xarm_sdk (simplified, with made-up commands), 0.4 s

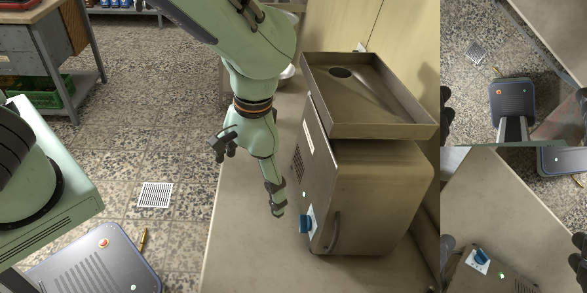R 415 -476 235, 6 0 -100, 16 99 1, 150, tips 0 -87 177, 15 85 179, -15 85 179. L 531 -44 430, 0 0 -100, 0 -100 0, 152, tips 0 92 177, 15 -91 178, -15 -91 178. Camera 114 -711 669, 50 53 -68, 73 -68 1
right.set_servo_cartesian([415.5, -476.2, 235.1, 179.5, 3.3, 170.5])
right.set_gripper_position(836)
right.move_thumb(0.0, -87.1, 177.0)
right.move_index(15.2, 85.2, 178.5)
right.move_middle(-15.2, 85.2, 178.5)
left.set_servo_cartesian([530.5, -43.7, 430.0, 180.0, -0.1, 0.0])
left.set_gripper_position(850)
left.move_thumb(0.0, 92.1, 176.6)
left.move_index(15.2, -90.6, 178.0)
left.move_middle(-15.2, -90.6, 178.0)

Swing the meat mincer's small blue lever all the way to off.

right.set_servo_cartesian([443.6, -493.1, 169.5, 173.5, 12.9, 146.7])
right.set_gripper_position(677)
right.move_thumb(0.0, -73.5, 176.6)
right.move_index(15.2, 68.5, 178.1)
right.move_middle(-15.2, 68.6, 178.1)
left.set_servo_cartesian([530.0, -43.6, 430.7, 180.0, 0.0, 0.0])
